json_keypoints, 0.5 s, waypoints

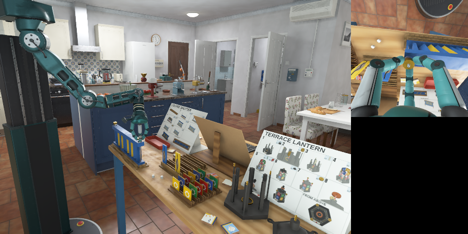R 404 333 176, 0 1 -100, -74 68 0, 20, tips 0 -21 152, 15 9 152, -15 8 152. Base. Camera 1208 -458 589, -56 79 -25, 81 58 2
{"arm": {"points": [403.8, 332.6, 295.8, 419.0, 320.0, 175.8, 389.4, 347.0, 175.9], "thumb": [0.0, -20.8, 151.6], "index": [14.9, 8.6, 152.2], "middle": [-14.6, 8.4, 151.8]}, "base": [0.0, 0.0, 0.000]}

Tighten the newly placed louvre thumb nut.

{"arm": {"points": [404.7, 332.9, 296.5, 422.9, 318.9, 176.4, 386.1, 347.1, 176.5], "thumb": [0.0, -23.6, 151.8], "index": [18.0, 10.8, 152.0], "middle": [-17.5, 10.5, 151.4]}}
